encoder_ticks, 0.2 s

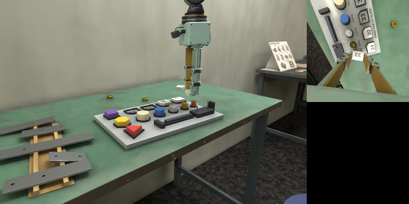R joints 43 35 109 -1 37 -16, 555 -489 949, -2 1 -100, -45 -89 0, 47. Torso joints 107. Base. Camera 1178 78 1153, -58 -76 -31, -80 61 0
2535,2447,3286,2041,2472,1871,47,107,0,0,2048

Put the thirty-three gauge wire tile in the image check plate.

2525,2476,3219,2048,2498,2088,35,107,0,0,2048
